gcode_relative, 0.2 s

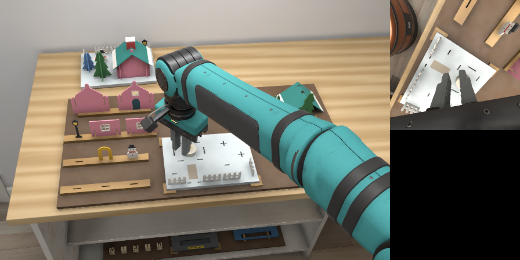R 527 425 88, 1 0 -100, 44 90 0, 16. Camera -108 299 841, 67 10 -73, 18 -98 3

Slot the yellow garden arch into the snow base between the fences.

G91 G1 X-4.9 Y44.5 Z0.7 A0.0 B0.3 C-14.4 S16.1
